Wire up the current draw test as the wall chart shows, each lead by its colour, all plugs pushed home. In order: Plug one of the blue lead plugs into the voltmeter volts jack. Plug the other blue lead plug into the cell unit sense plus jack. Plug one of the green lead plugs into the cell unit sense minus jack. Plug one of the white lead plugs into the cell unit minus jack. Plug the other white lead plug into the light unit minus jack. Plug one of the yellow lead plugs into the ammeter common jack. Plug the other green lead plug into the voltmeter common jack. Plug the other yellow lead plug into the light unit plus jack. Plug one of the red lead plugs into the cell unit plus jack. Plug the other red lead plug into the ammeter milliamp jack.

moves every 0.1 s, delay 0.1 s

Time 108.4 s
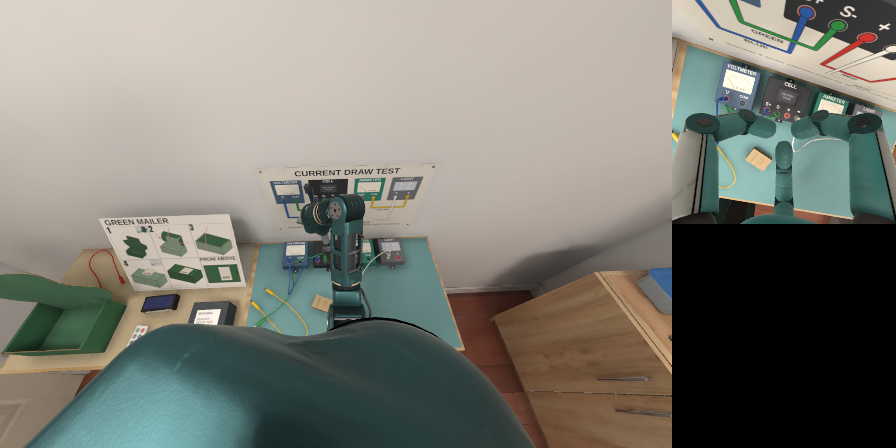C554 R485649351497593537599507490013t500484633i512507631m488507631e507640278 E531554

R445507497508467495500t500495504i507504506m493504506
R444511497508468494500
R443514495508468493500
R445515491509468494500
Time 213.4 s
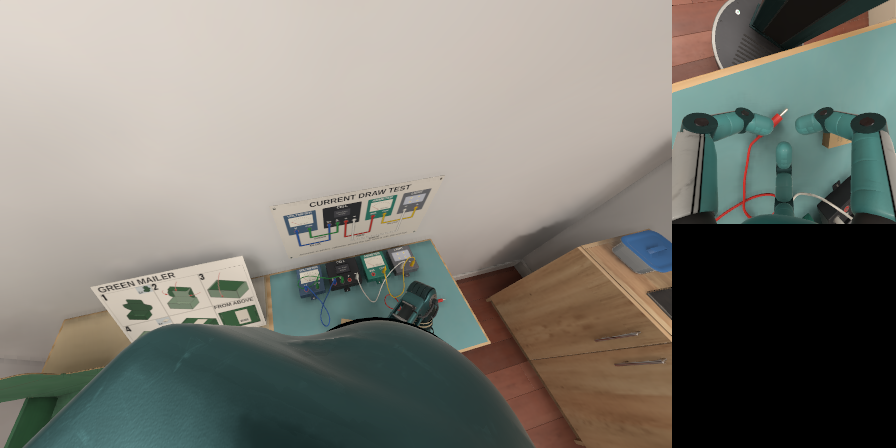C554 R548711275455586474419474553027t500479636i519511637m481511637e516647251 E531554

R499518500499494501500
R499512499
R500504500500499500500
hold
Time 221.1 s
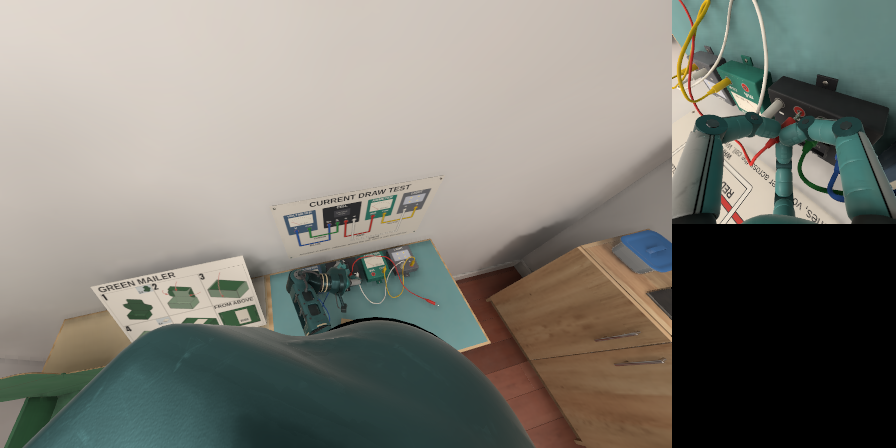C554 R514705333549574546414534537004t500487637i504502631m488507637e498646258 E531554

hold
Rt500512492i495497497
hold
hold
hold
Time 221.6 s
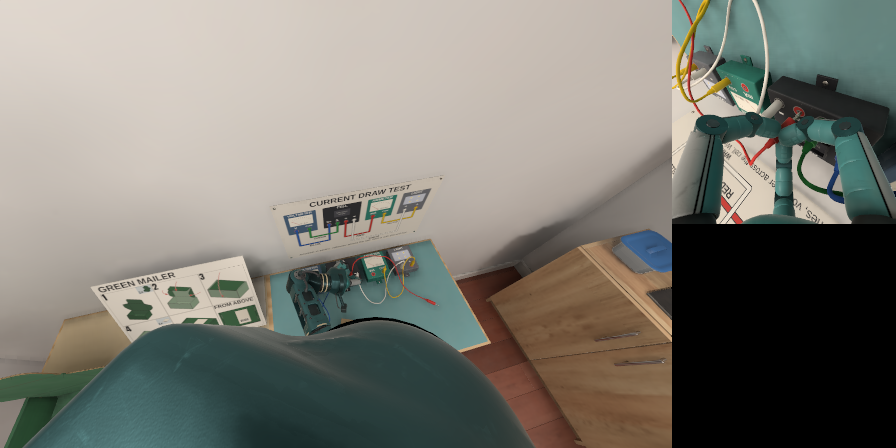C554 R514705333549574546414534537003t500487637i503502630m488507637e498646258 E531554

R500499500
R501497499
hold
R502499500t500509494i498499500m511493491
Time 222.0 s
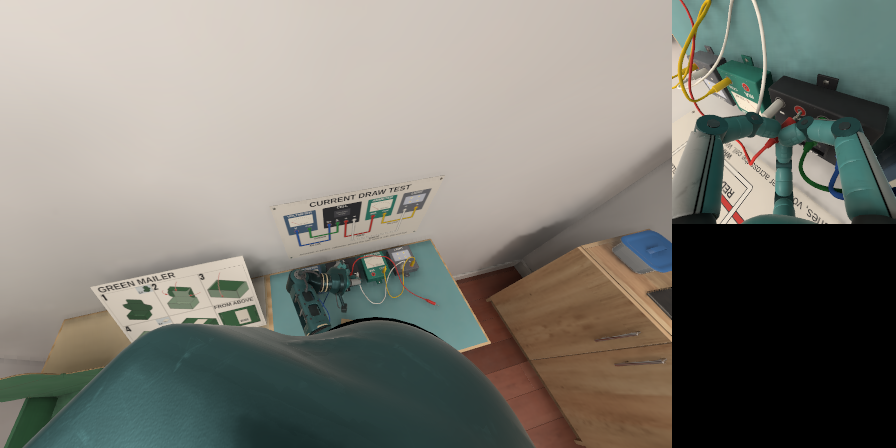C554 R515705333549574546414534537003t500487637i503502630m488507638e499646257 E531554

R501501500
R500502500
R499503500
R500503500
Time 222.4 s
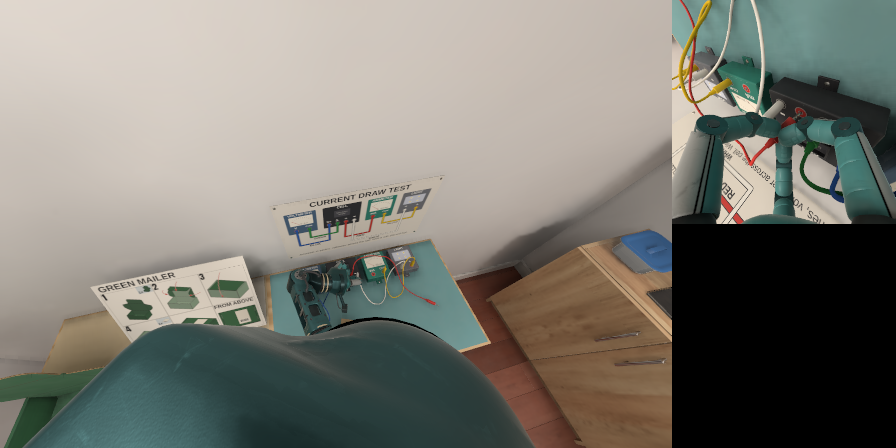C554 R515705333549574546414534537003t500487638i503502630m488507638e499646257 E531554

R500502500
Rt500510493i497498499m513493490
Rt500511492i496498498m514492489
Rt500512492i495497498m515491488
hold
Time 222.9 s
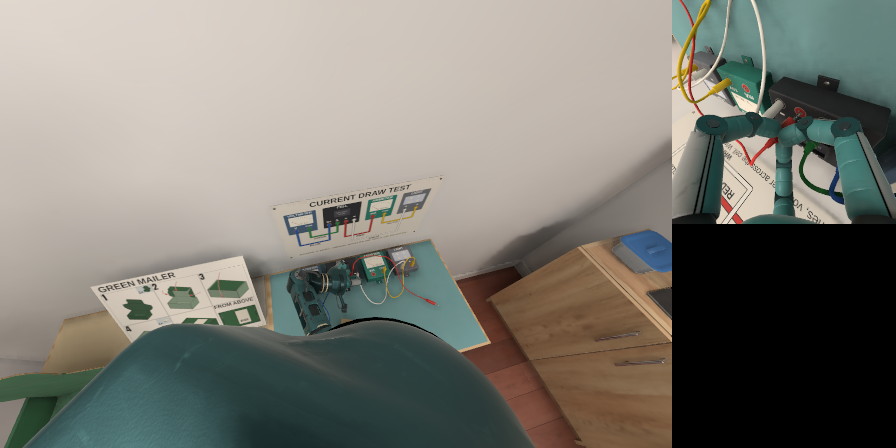C554 R515705333549574546414534537003t500487638i503501630m488507638e499646257 E531554

R499502499i495497497
R498502498
R498503497
R498504497
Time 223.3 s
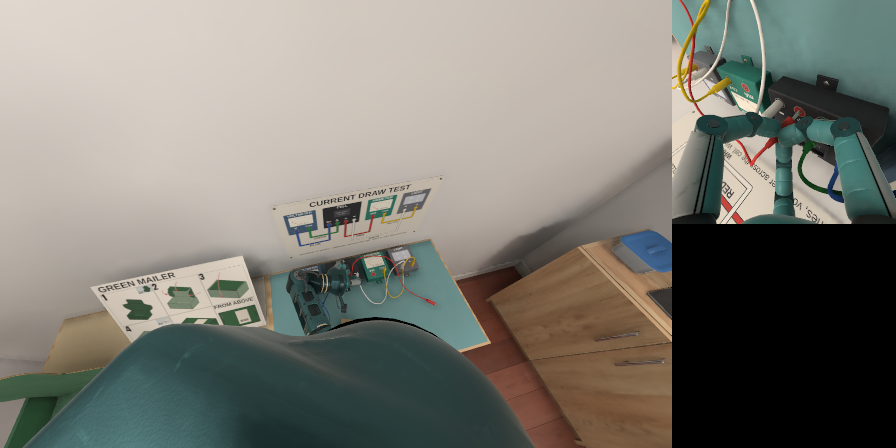C554 R514705333549574546414534537003t500487638i502501630m488507638e498646257 E531554

hold
hold
hold
R499499499
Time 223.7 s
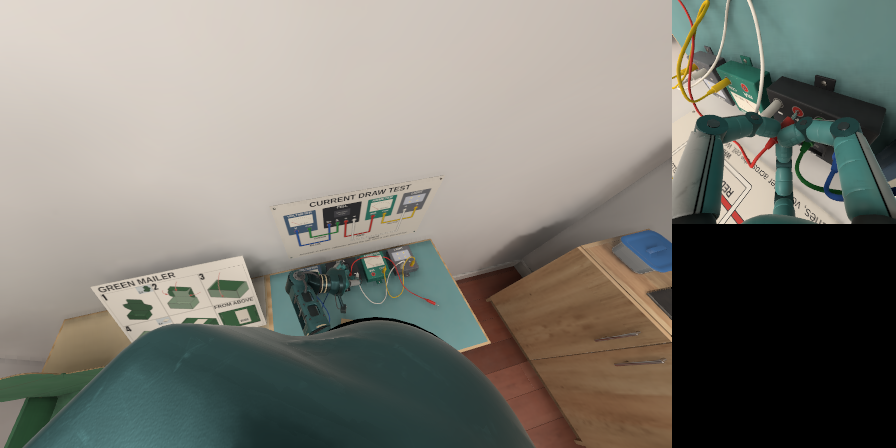C554 R514705333549574546414534537003t500487638i502501630m488507638e498646257 E531554

R499495498
R499493499
R500494500t500510493i499499501m512493491
hold
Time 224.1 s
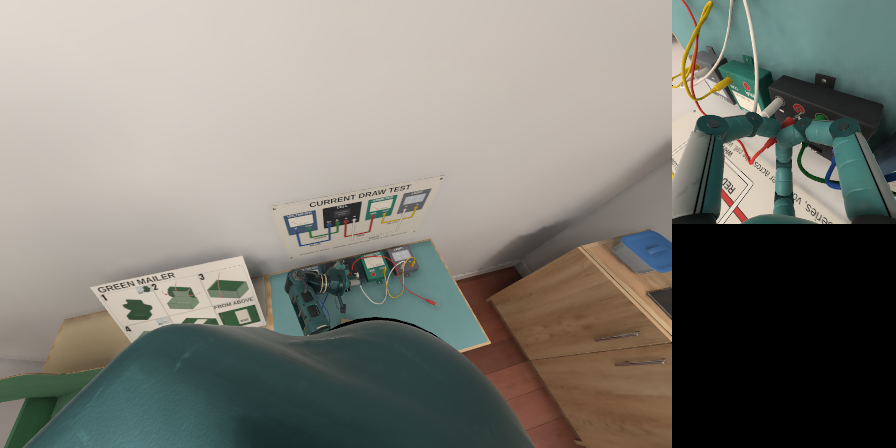C554 R514703332549574546414534537002t500487638i501501629m488507638e499646256 E531554

hold
hold
R501502498502500501500
R502503496504500503500
R503504498
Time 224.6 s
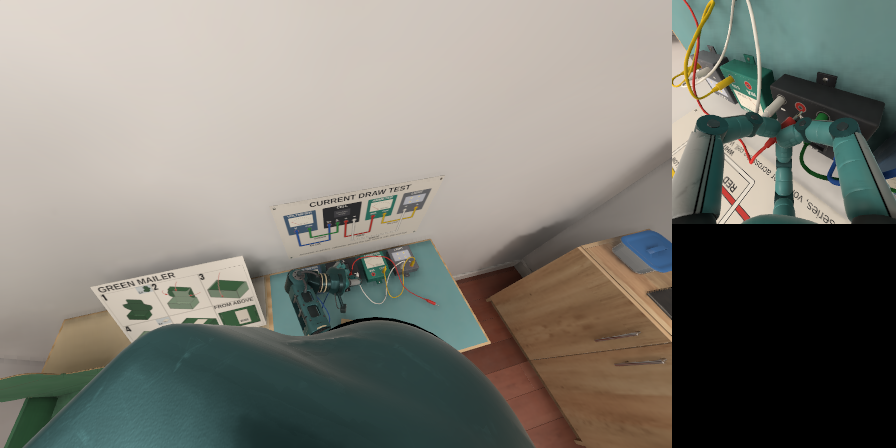C554 R514703331548574547413533538002t500487638i501501630m488507638e500647254 E531554

R502504502
R501504506
R501505507
R500504504
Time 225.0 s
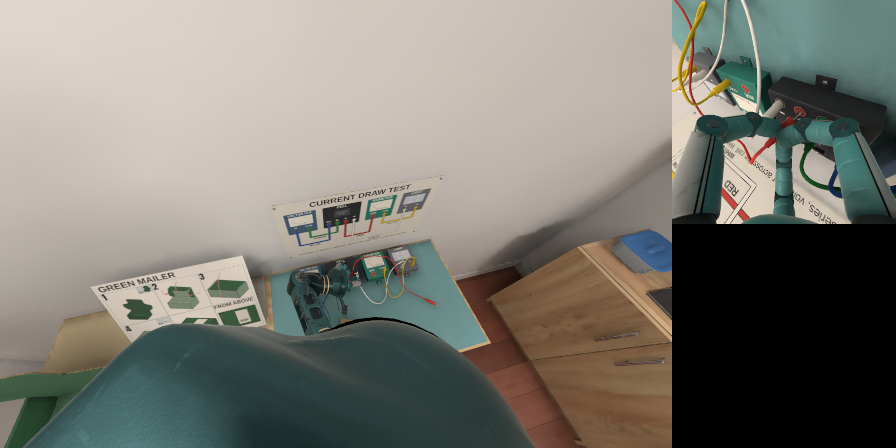C554 R515705332547574548413531538002t500487638i501501630m488507638e500647255 E531554

R500504500
Rt500511492i498499500m513492489
R500503499500500500500t500512492m514492489
Rt500513491i496498498m516491487
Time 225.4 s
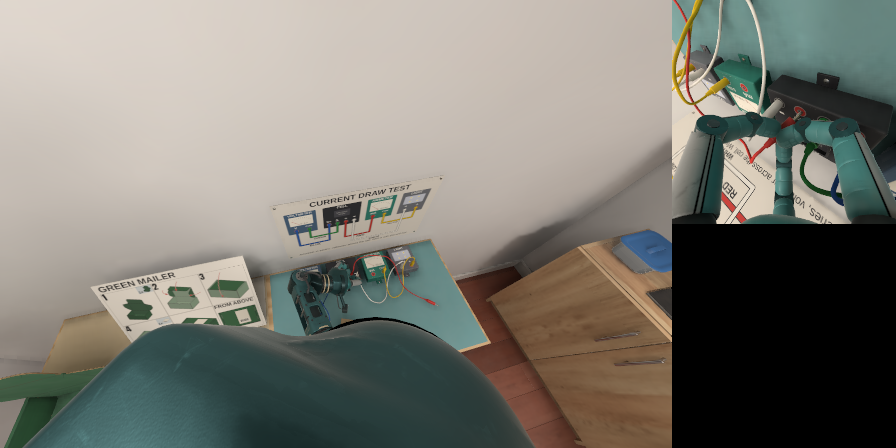C554 R515706334547573549413531538002t500487638i501500629m488507638e499646257 E531554

hold
hold
R499500499
R499498499
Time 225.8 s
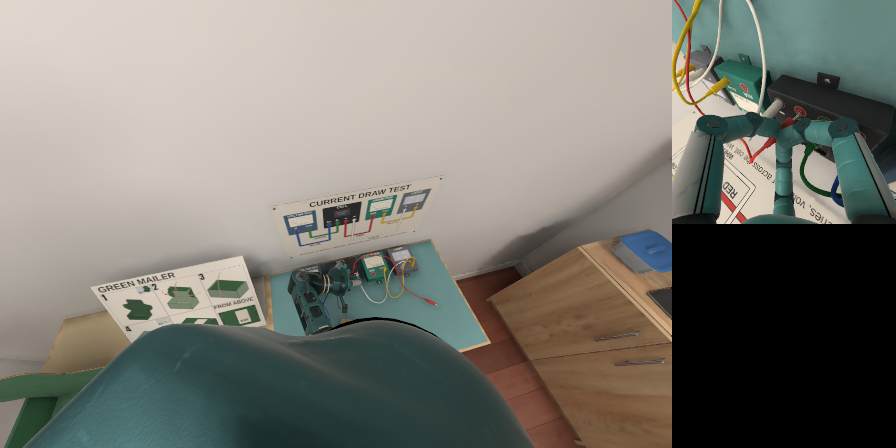C554 R515706333548573549413531539001t500487638i500500629m488507638e499646256 E531554

R500497500
R500497500t500510493i500500502m512493491
R500498500
hold
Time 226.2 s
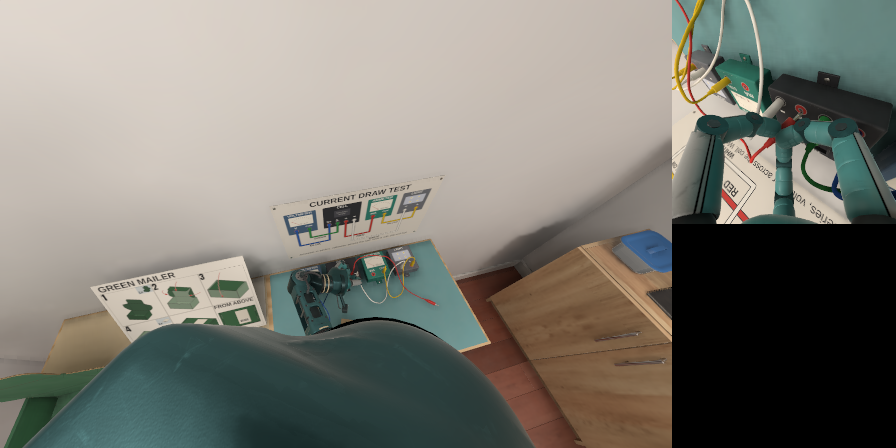C554 R515705333547573549413531538001t500487638i500500629m488507638e500646255 E531554

hold
hold
R501501501
R502502501
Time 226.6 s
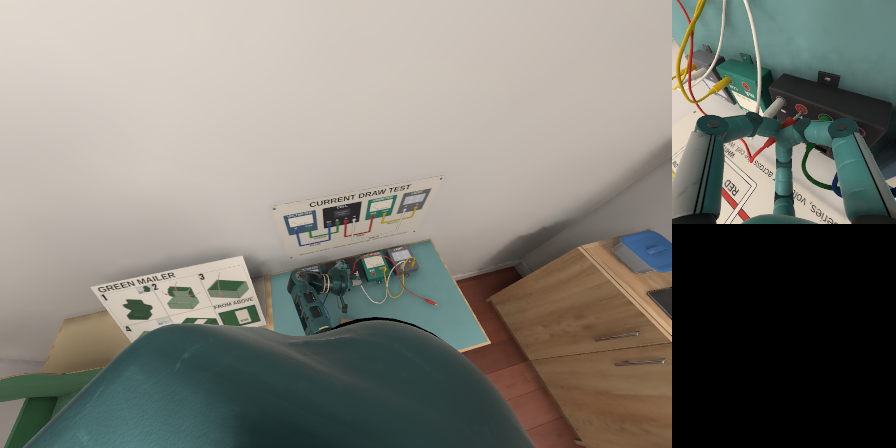C554 R515704333548573549413531538001t500487638i500500629m488507638e499646256 E531554

hold
hold
hold
hold
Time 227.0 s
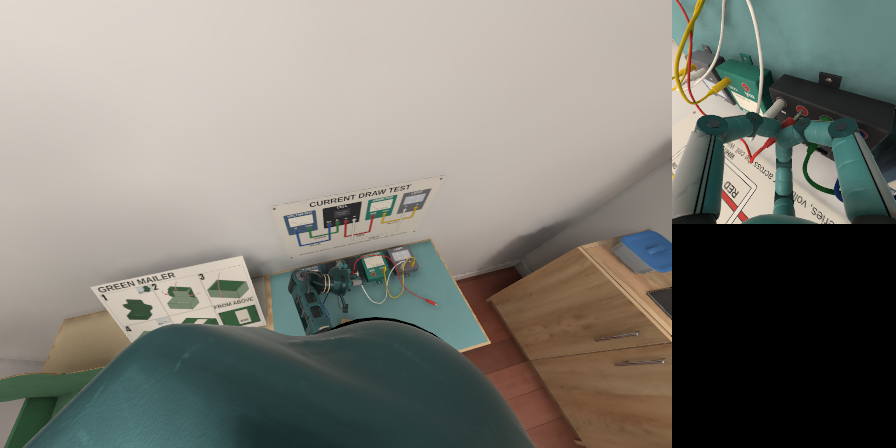C554 R515705333547573549413531538001t500487638i500500629m488507639e500646256 E531554

hold
R500503500
R500505499
hold
Rt500511492i499499500m514492489
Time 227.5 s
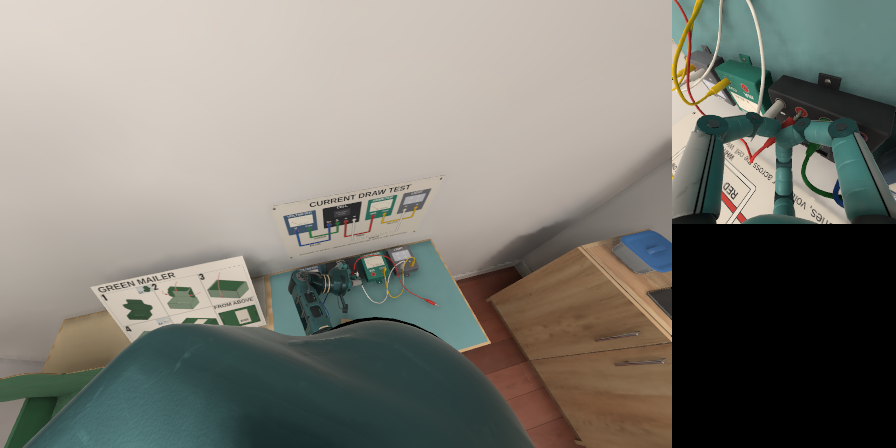C554 R515706333548573549413531539001t500487638i500500629m488507639e499646256 E531554

Rt500512492i498499500m515491488
Rt500513491i497498499m516491487
hold
R500500499
R500498499
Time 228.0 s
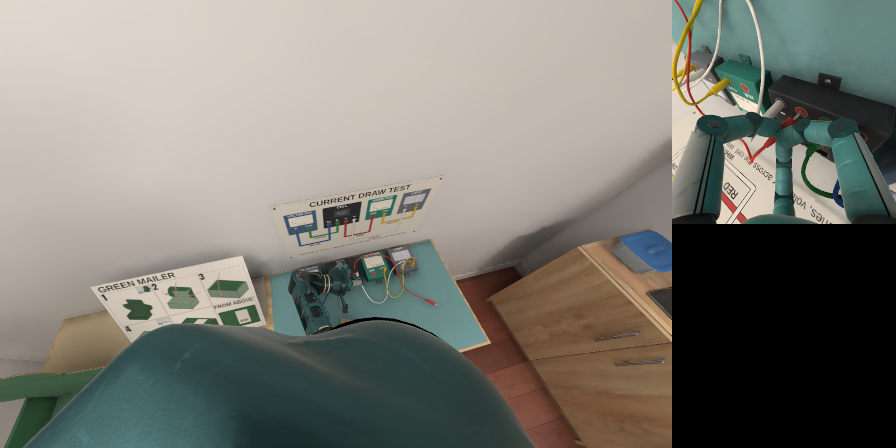C554 R515706333548573549413531539001t500487638i500500629m488507638e499646256 E531554

R501498501
Rt500511493i500500501m512493490
R501499502
hold
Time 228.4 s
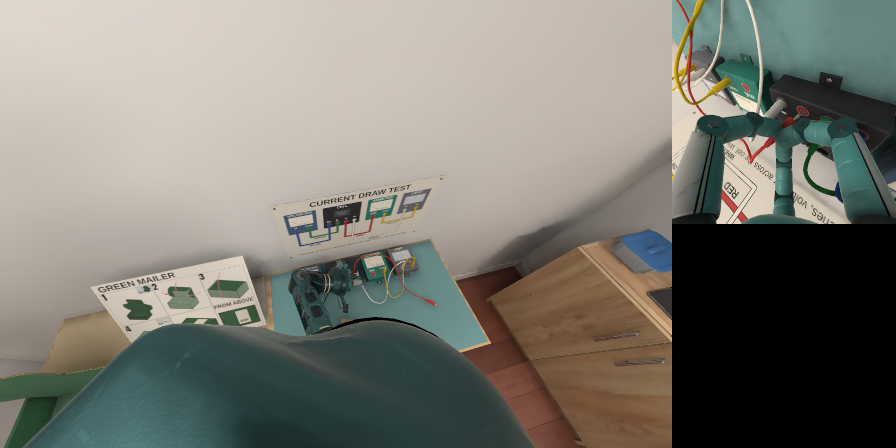C554 R516705333547573549413531538001t500487638i500500629m488507639e500646256 E531554

hold
hold
R500501500
R501502500
R501504500
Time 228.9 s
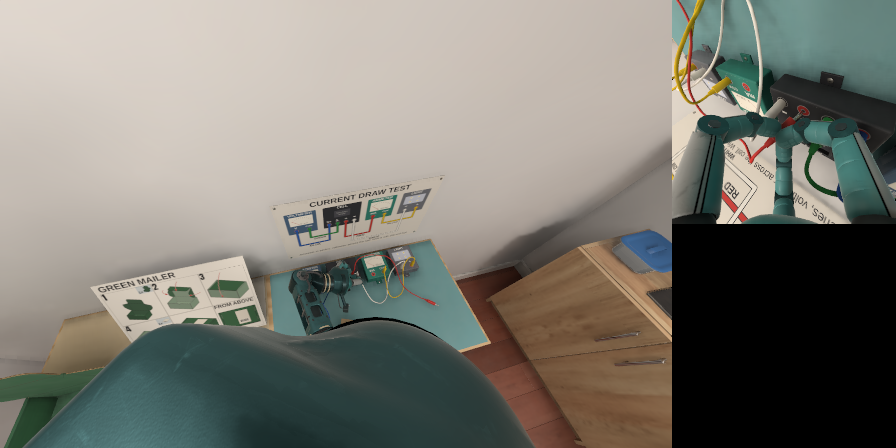C554 R516705334548573549413531538001t500487639i500500629m488507639e500646256 E531554

R500505501
hold
hold
Rt500512492i498499500m514492489
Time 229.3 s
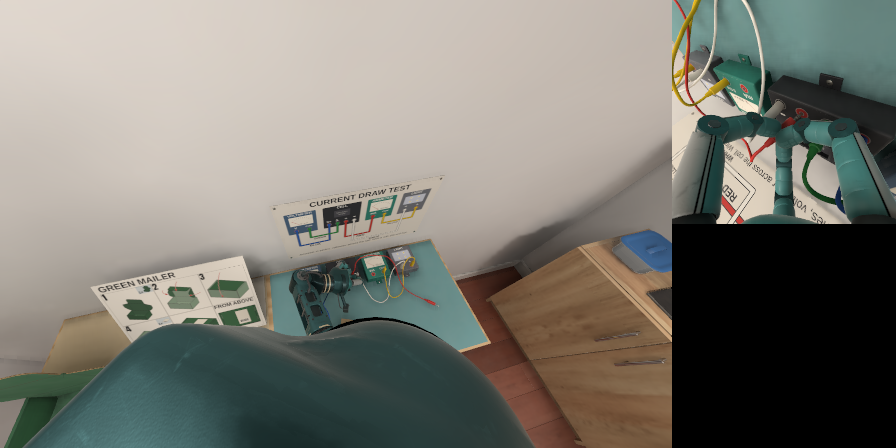C554 R516706334548573549413531538001t500487638i500500629m488507639e499646257 E531554

Rt500513491i497498499m515491488
Rt500513490i496498498m516491486
hold
Rt500514490i496498498m517490486
R499501498t500516488i494496496m520489483
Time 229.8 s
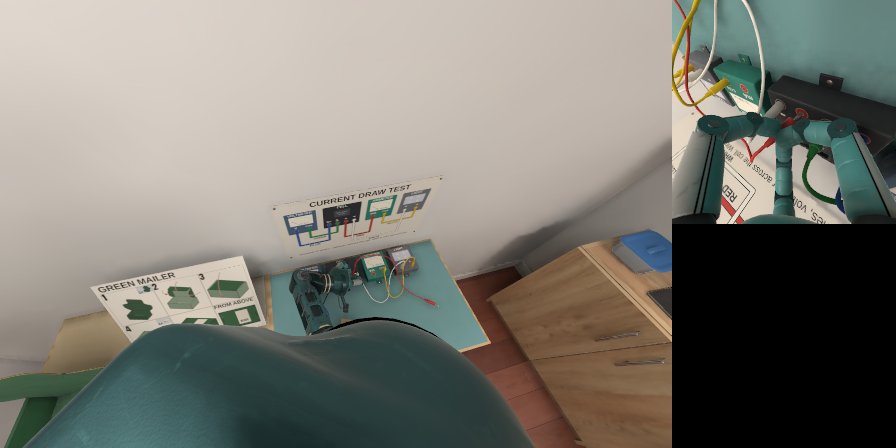C554 R516706334548573549413531538001t500487638i500500629m488507639e499646257 E531554

R497501496m520489482
R496501495t500517488
R495501495t500517487m520488482
R495502495
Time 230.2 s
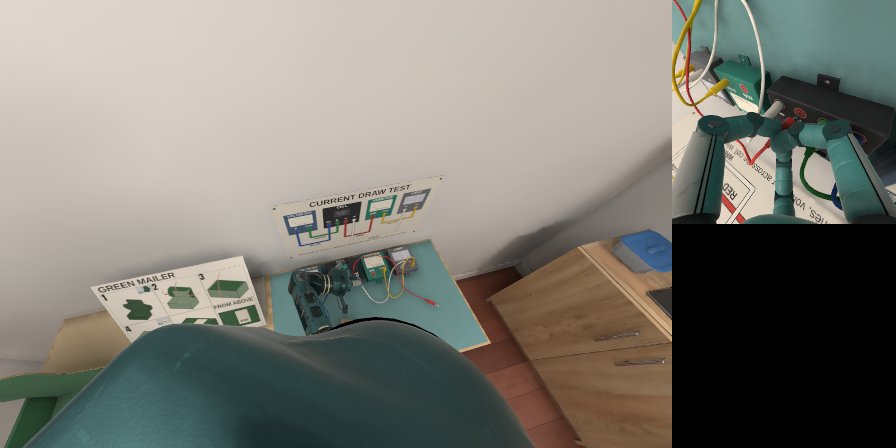C554 R515706333548573549413531539004t500488638i495497625m489507639e499646256 E531554

R495503495
hold
hold
hold
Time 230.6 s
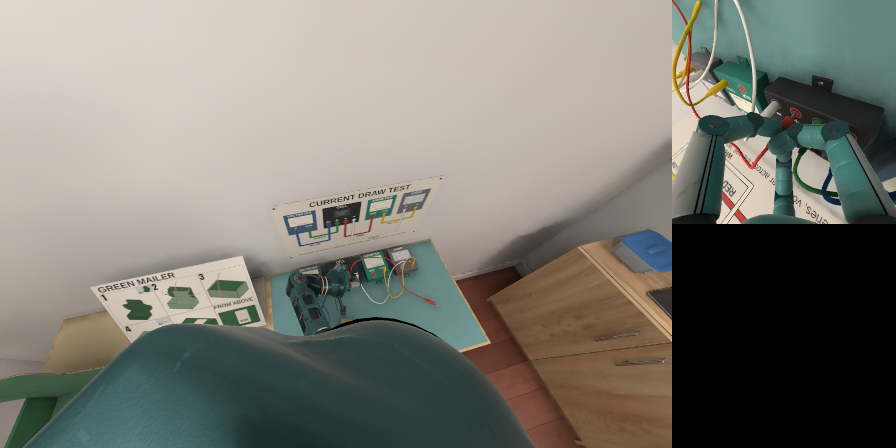C554 R514706332548573549413531539005t500488639i494496624m488507639e499646255 E531554

hold
R498505497
R498506497
R498508498
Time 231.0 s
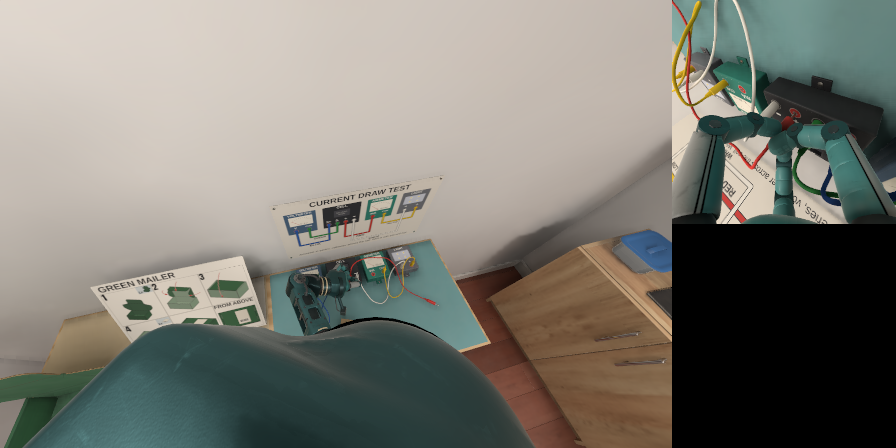C554 R513706332548573549413531539005t500488639i494496624m488507639e499646256 E531554

R499507498
hold
hold
hold
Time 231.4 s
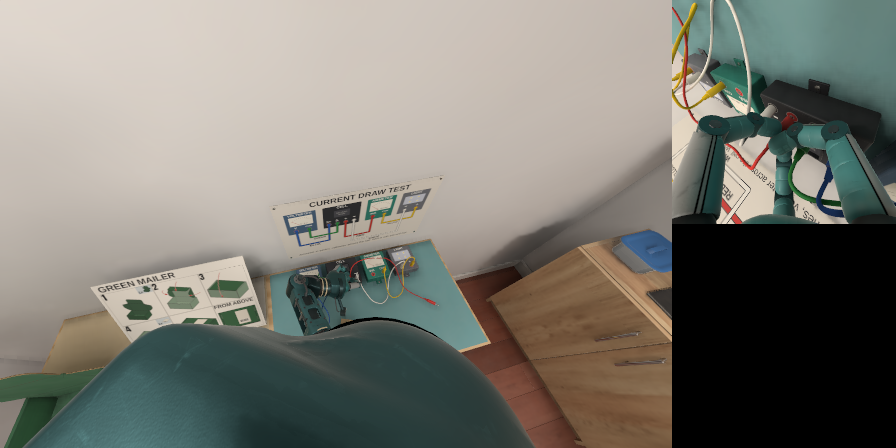C554 R514708332548573549413531539005t500488639i494496624m488507639e499646256 E531554

R499502499t500509494m512493492
R499500499498500502500t500500501m501500500
R500499499493499508500t500499500i501501500m499500500
R501499501489499515500t500498500i502501500m498501500
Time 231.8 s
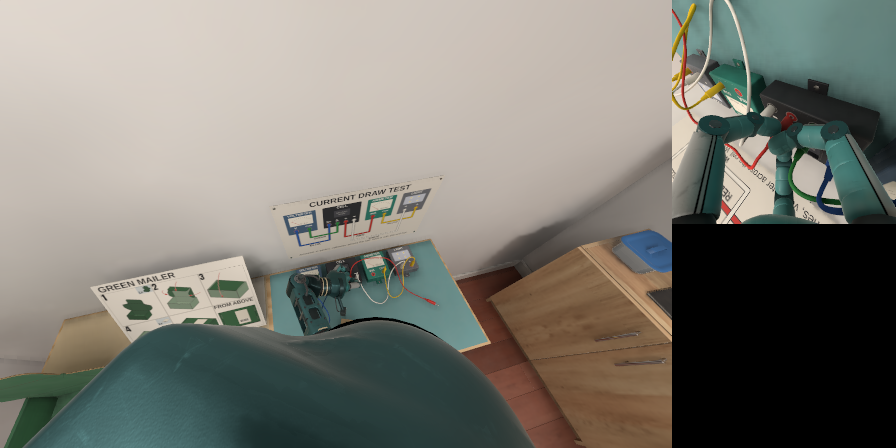C554 R513707331546574548413530538007t500487640i494496625m488507640e499646256 E531554

R502499502487498519500t500498499i503502500m498501499
R502499503487498519500t500497499i503502500m498501499
R503499503487498519500t500493498i514508506m494504498
R503499504487499519500i519511510m494503497
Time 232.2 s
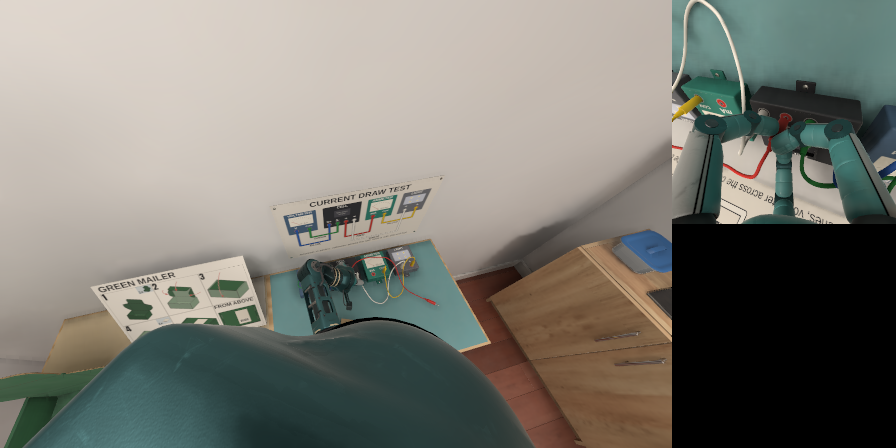C554 R513708332523591533406512532008t500484639i497498624m486508639e502647255 E531554

R503500503486499519500t500498498i522513513m498501498
R503501503487499517500t500507499i509505512m505497499
R502500502492499511500t500508499i501501505m505497500
Rt500507500i496498501m505497500
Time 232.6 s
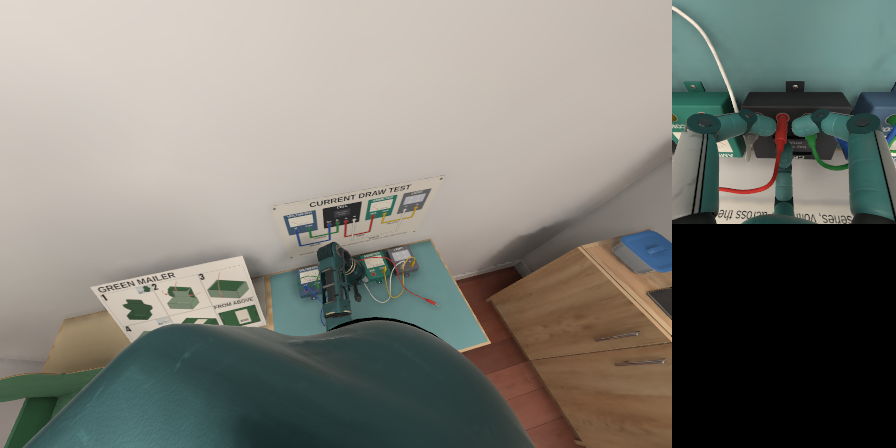C554 R514708332498599516405493530019t500484637i516509637m484509637e504645262 E531554

Rt500505500i494497499m505497500
Rt500500499i494497499m505497500
R499500500500500500500t500499499i495497499m501500499
Rt500502498i498499498m502499498
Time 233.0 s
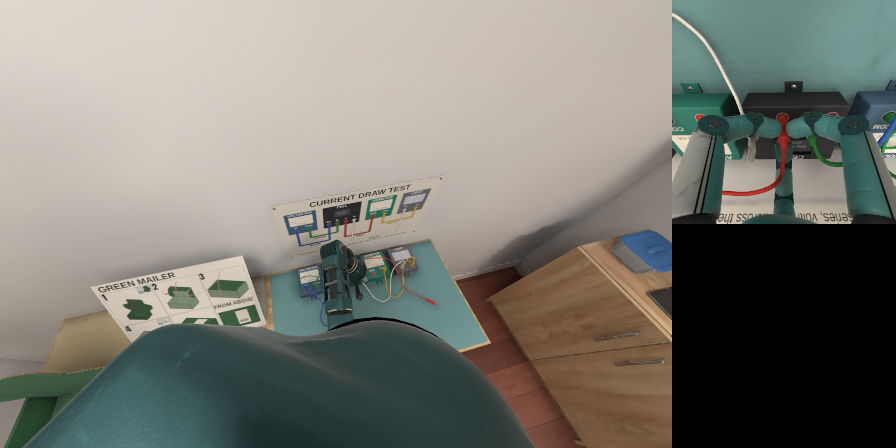C554 R514708332497599515405492529009t500487637i510506638m488507638e505645263 E531554

Rt500510494i490494491m511494491
Rt500515490i484491485m518490485
R500500500t500514490i483490485m519489484
R500501500t500516488i481489482m520489482
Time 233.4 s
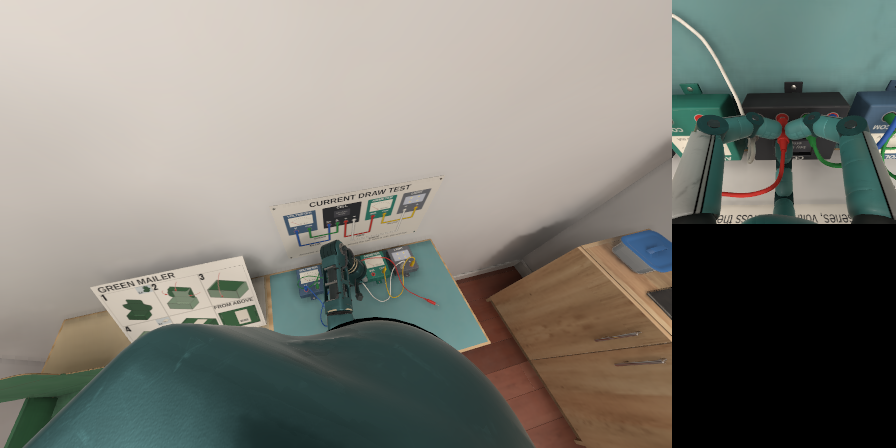C554 R514708332497599515405492530007t500488636i509505636m489506636e505645263 E531554

R499505501t500517487i480488480m521488480
R499509501t500519485i478487477m523487477
R499512501
R499514501m523487478
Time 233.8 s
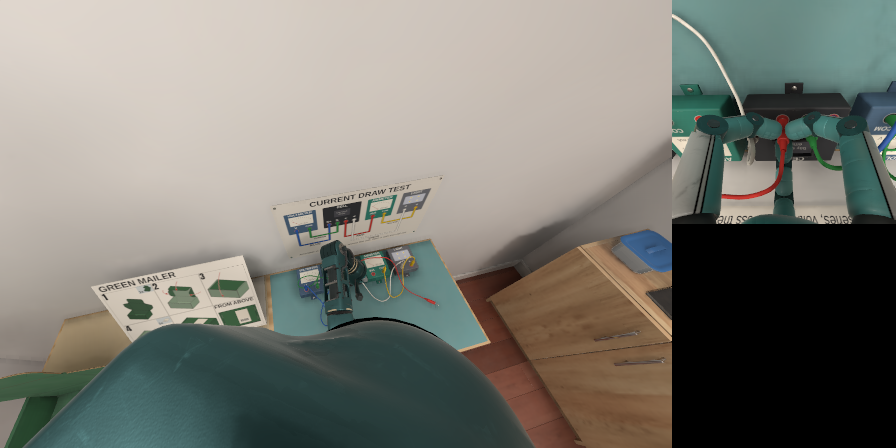C554 R514709333497599515405493530007t500488636i509505636m489506636e505645264 E531554

R499515501
R499513501
hold
hold
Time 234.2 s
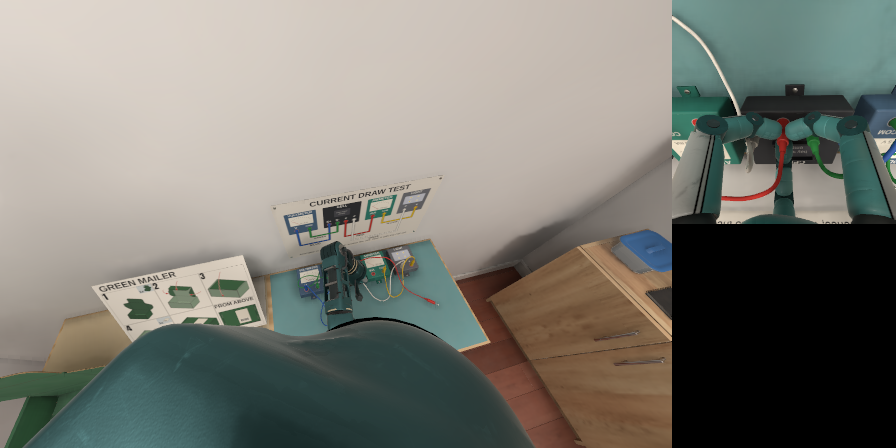C554 R514710333497599516405493530007t500488636i509505635m489506636e505645265 E531554

R499508500
R499504500
R499502500
R499500500
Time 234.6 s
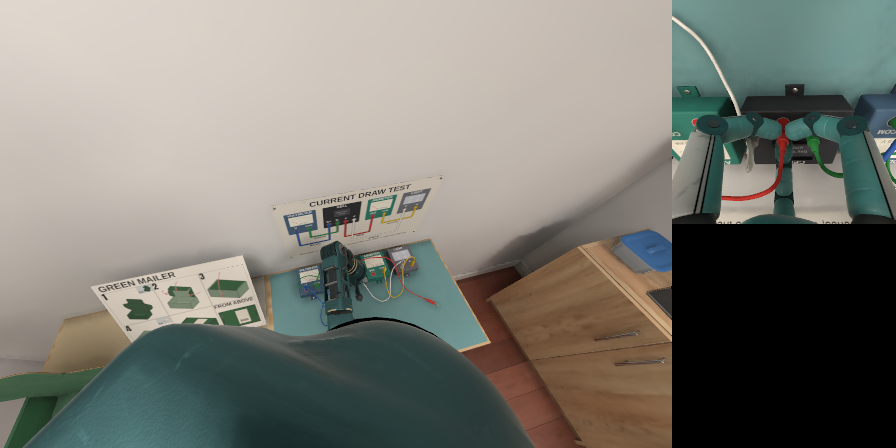C554 R514710332497599515405493530007t500488636i509505635m489506636e505645264 E531554

hold
R499500501
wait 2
Rt500517486i480488480m521488480
Rt500509493i489494490m512493490
Rt500499499i501500499m501499498
Rt500495500i505503501m497502500
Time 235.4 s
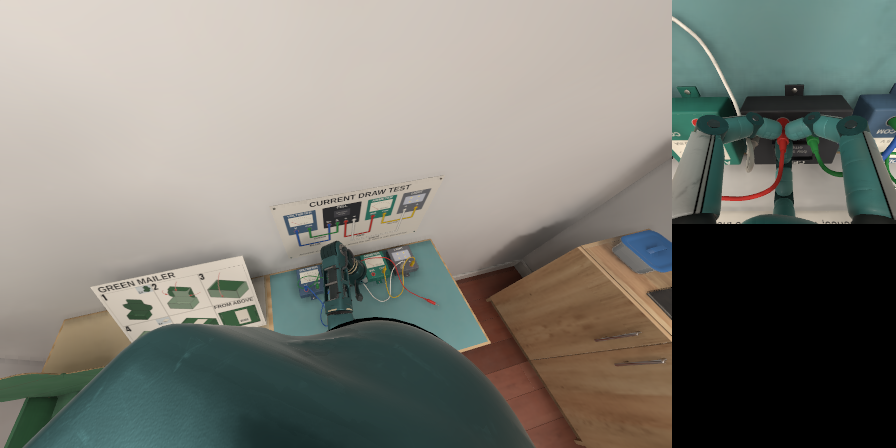C554 R514710332497599515405493530007t500488636i509505636m489506636e505645264 E531554

Rt500494500i506504501m496502500
Rt500495501i506504502m496502501
Rt500498501i503501501m498501501
hold
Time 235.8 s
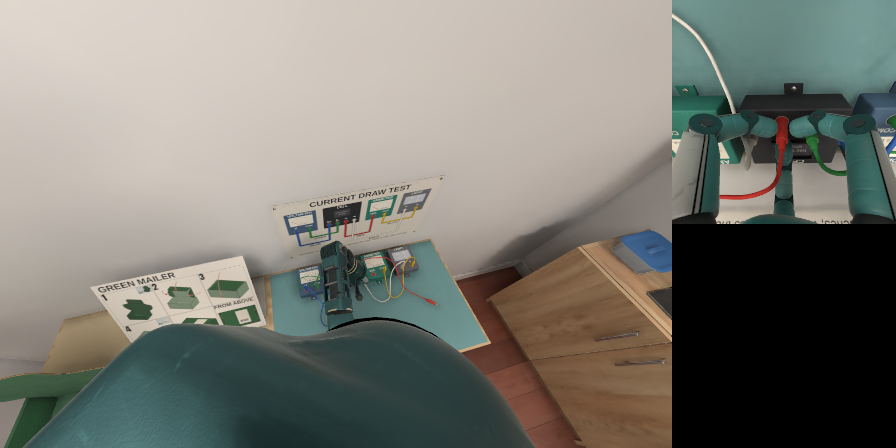C554 R514710332497599515405492529017t500483636i514508636m486508636e505645263 E531554

R500492499t500495500i504502500m496503500
R500478499t500490500i509505500m491505500
R501462505501499499500t500485501i513508501m487508501
R504452513503497498500t500486502m489506502
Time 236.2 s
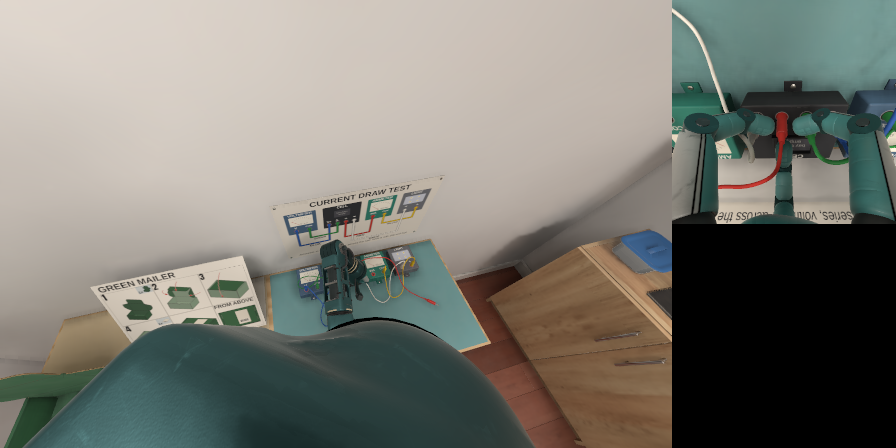C554 R514705332497599515405492529026t500478637i518511637m482510637e505645263 E531554

R507443520506494496500t500489501
R511439523508493494500
R518438516509493492500t500501500
R526439504509495491500
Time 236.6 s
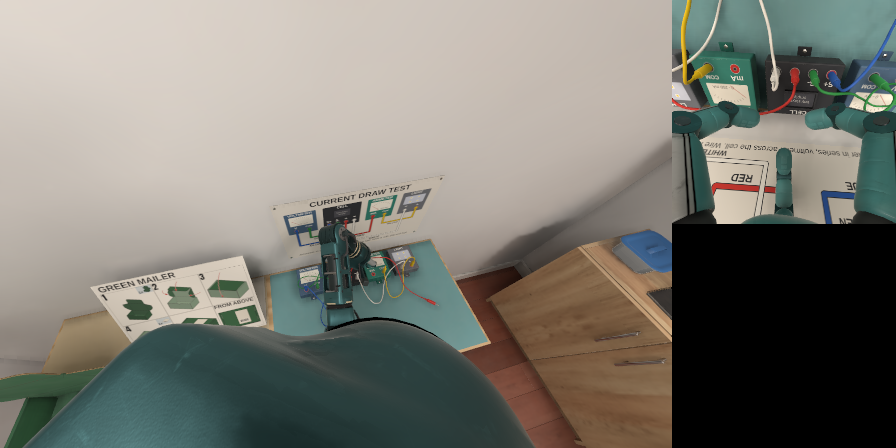C554 R517679340502597525402496521053t500463638i529517638m471517638e505644268 E531554

R534456486507497491500
R543482468504501491500t500502500
R551503463500502490500
R558510472496502488500
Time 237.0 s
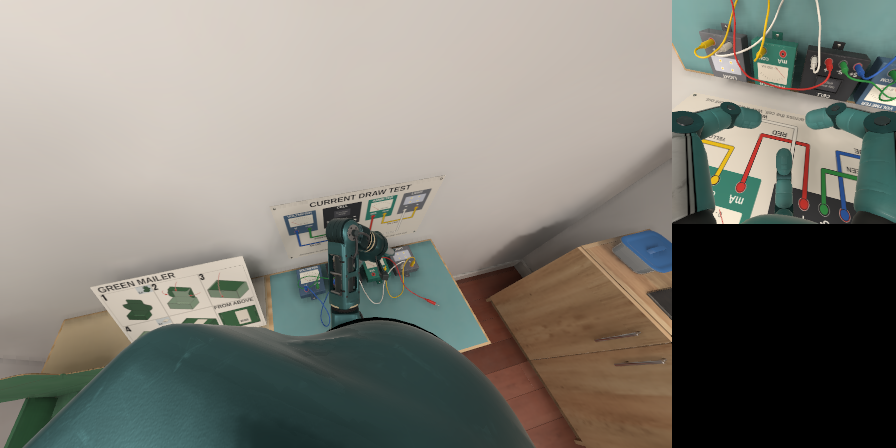C554 R530665335511594533402505518051t500466638i529517638m471517638e507645263 E531554

R563507486493501486500t500506498i495497499m504497498
R567501497490500484500t500511498i490494499m509495498
R568501499489499483500t500511498m510494498
R567508493490499483500i495497499m505497499
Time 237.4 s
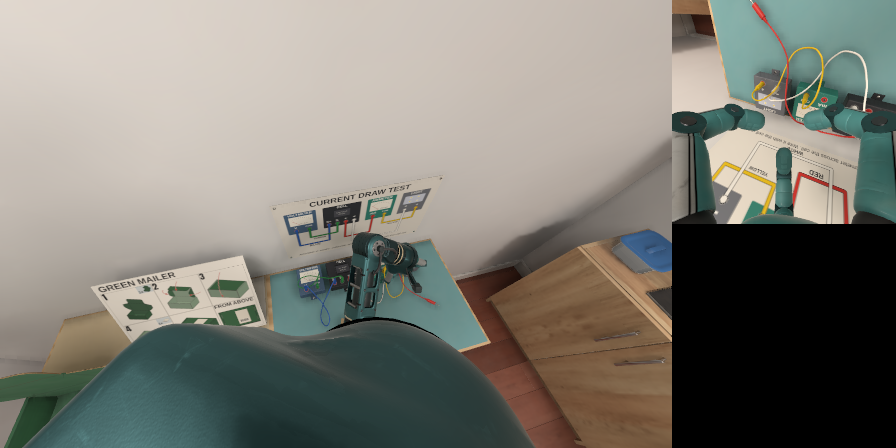C554 R556667327529593524405525518042t500471637i525515637m474515637e511646259 E531554

R566516487491499483500m501500500
R566519487491498484500t500504498i496498497m503498498
R557525484490498487500t500500501i498499500m502499500
R543533478488498492500t500501499i496497498m505497498
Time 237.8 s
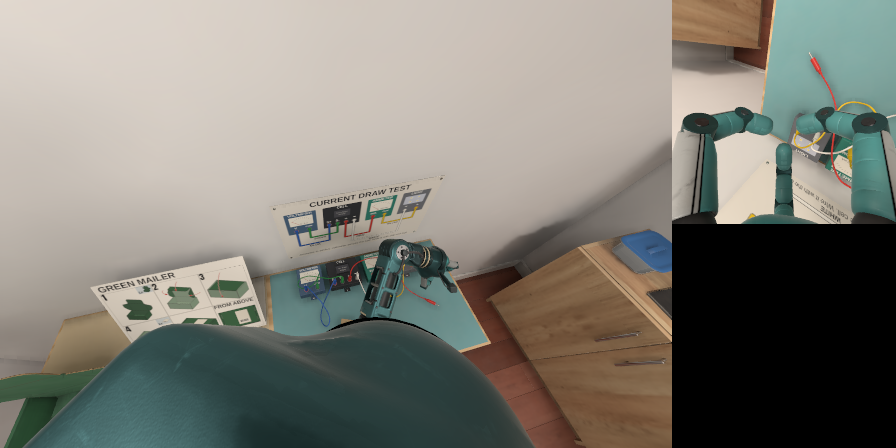C554 R584672323548587512413547510028t500479636i520511636m480512636e515646259 E531554

R527544477489499496500t500504497i491495495m509495495
R513553485493500497500t500500501i501500501m500500501
R503555493497500498500t500499501
R498551496499499500500
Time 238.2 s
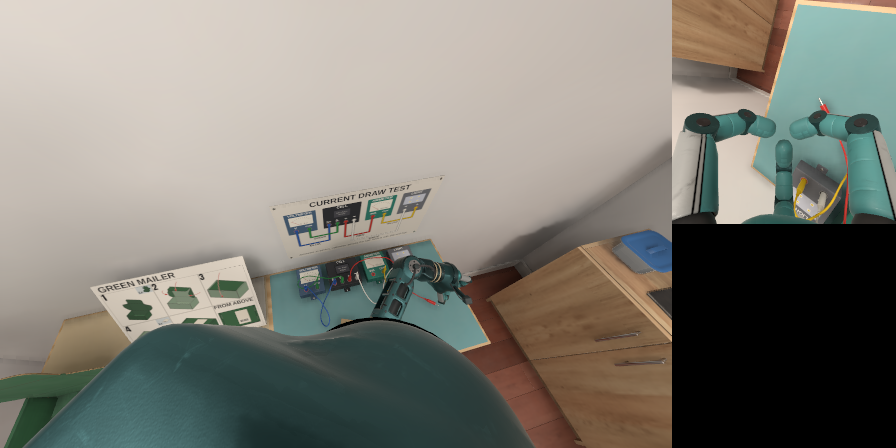C554 R598689314555584500416555502016t500482634i513507633m487508633e517646258 E531554

R496545496500498501500
R495539496500497501500
R494532496500497502500
R494525496
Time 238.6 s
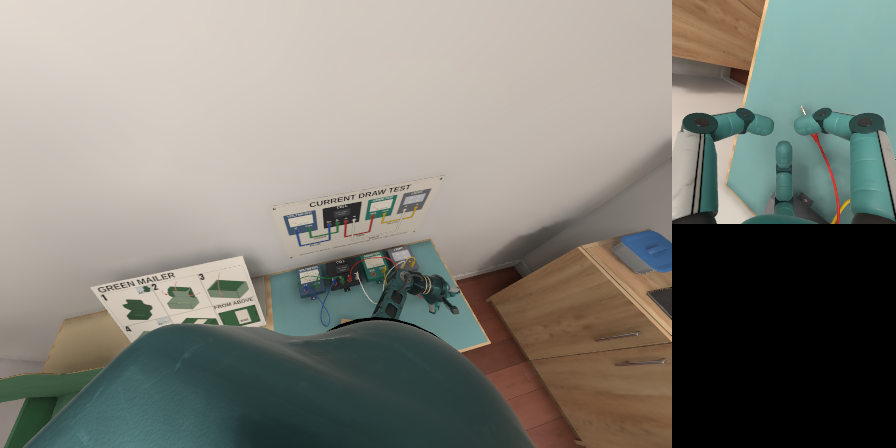C554 R596710312554584501416554499025t500479636i518510637m482510637e519645260 E531554

R495516497500499501500
R497508499
hold
hold
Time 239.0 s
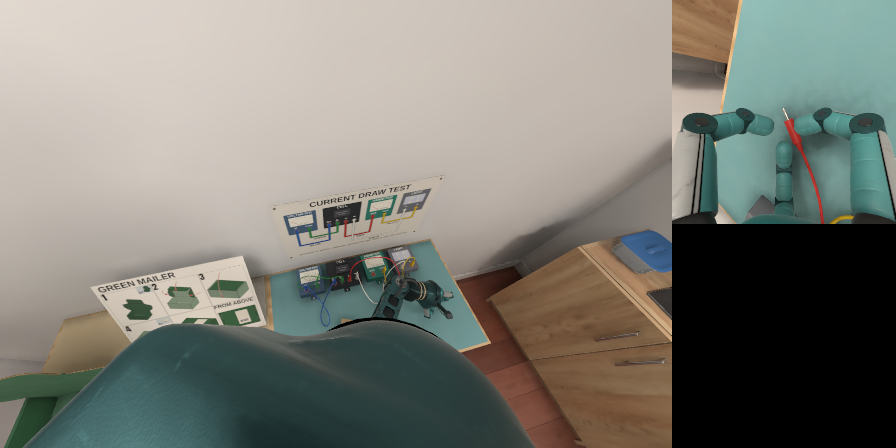C554 R594716311553585501415553497025t500479636i518510637m482510637e519645260 E531554

hold
R500504503
R498508505500499500500
R498510504
R499511501
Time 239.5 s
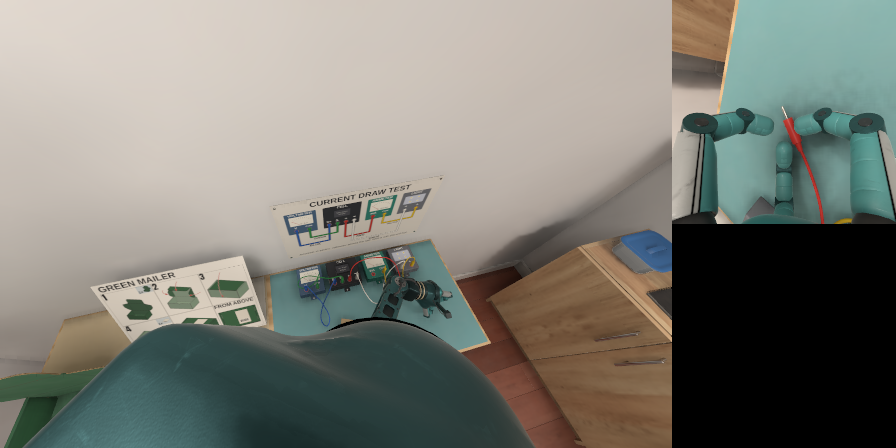C554 R594717313553585502415553497025t500479636i518510637m482510637e520644262 E531554

R500510500
R500508500
R499507499t500503500i498499500m502499500
Rt500505500i496498500m504498500
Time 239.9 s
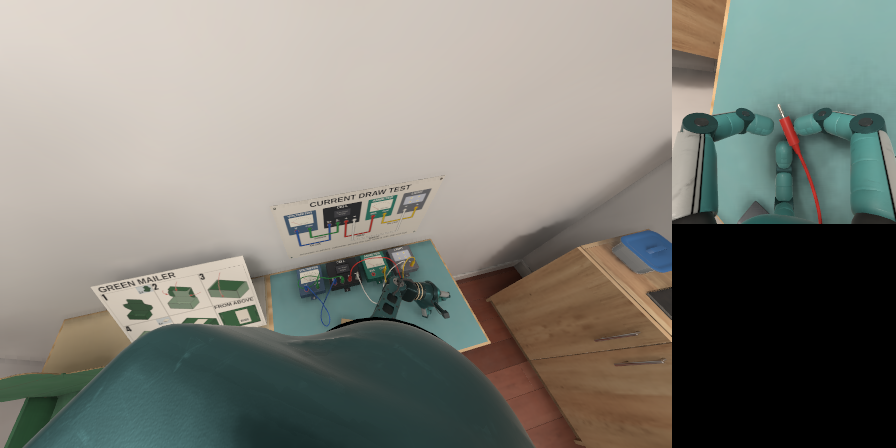C554 R595720314553584502416553497025t500479636i518510636m483510636e522643265 E531554

hold
R500507499t500504500i496498500m504498500
Rt500504501i497498501m504498501
Ri497498501
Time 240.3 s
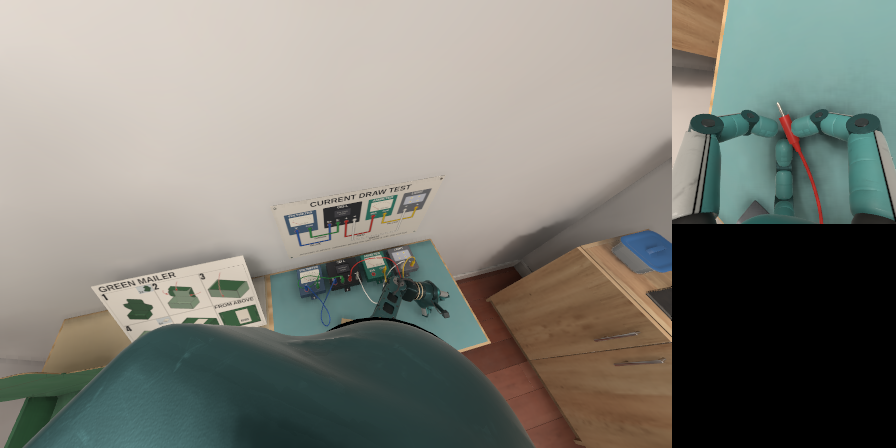C554 R595720314553585502415553497016t500485636i515509636m486508636e522643265 E531554

Rt500504500i499499500m501499500
Rt500500499i500500499
Rt500503498i496497497m505497497
hold
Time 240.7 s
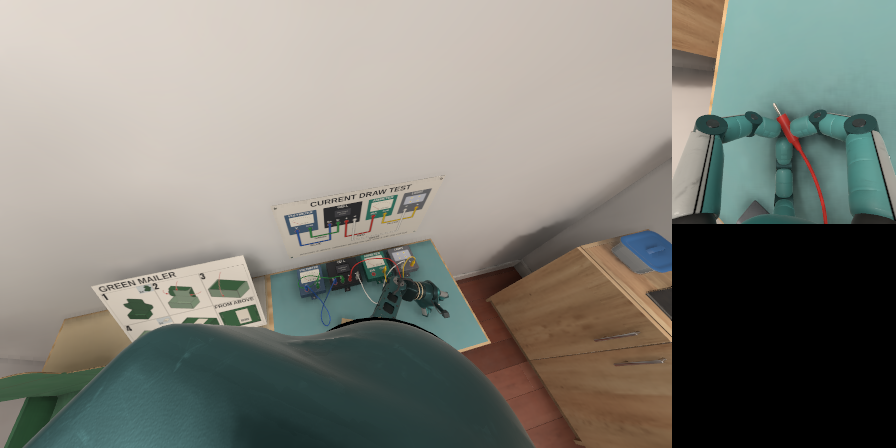C554 R595720314553585502415553497013t500487637i514508636m487507636e522643266 E531554

Rt500503498
R500504498i494497497m505497497
R500502498t500502499
R500499498t500502499i492496495m506497496
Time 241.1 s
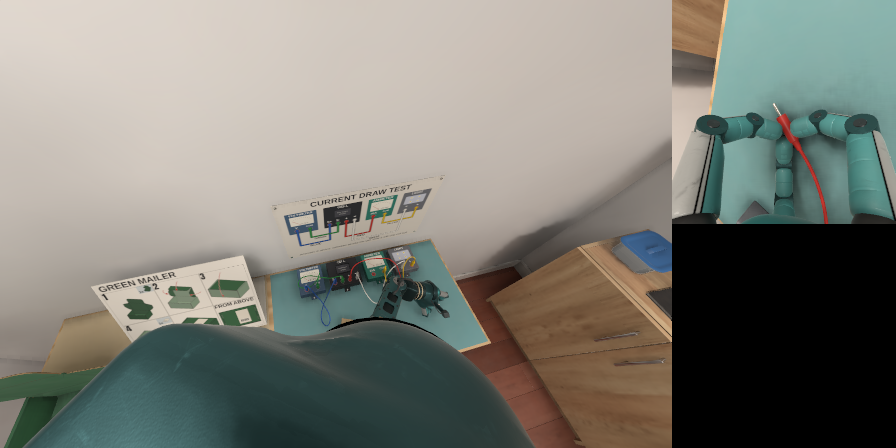C554 R594720314553585502415553497011t500489635i514508636m488507636e522643265 E531554

R500497498t500502499i492495494m507496495
R500493499t500502499i491495494m508496495
R500489499i490494493m508496494
R500485500i489494492m509496493
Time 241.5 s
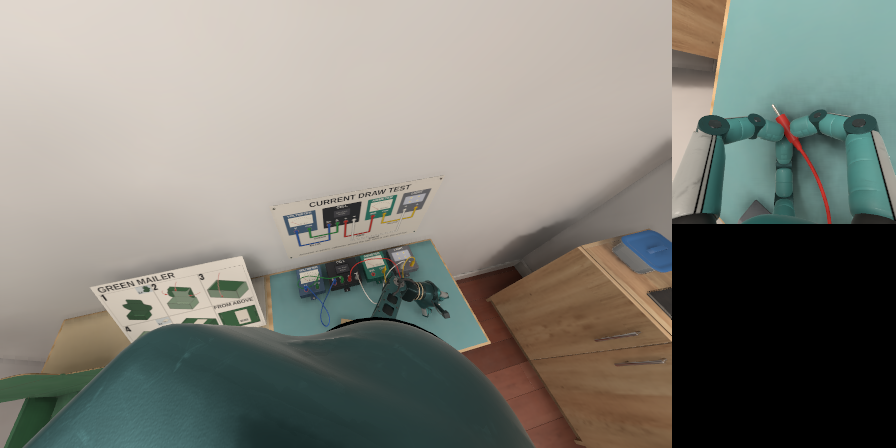C554 R594719313553585502415553497009t500491634i514508636m489507636e520644263 E531554

R500484500t500501500i488494491m510495493
R500489500t500502500i487493491m511495493
Ri487493490m511495492
Rt500502499i486493489m512495491
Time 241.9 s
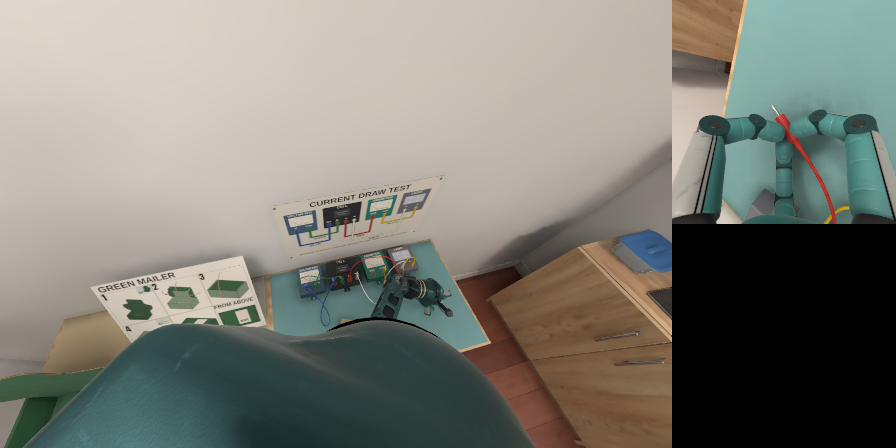C554 R594713313553585502415553497009t500491634i514508636m489507636e518645260 E531554

Rt500502499i485492488m513495490
R501497500i485493488m513495490
R503486502500501499500t500501500i485493488m513495490
R506471504500502499500i485493488m513495490
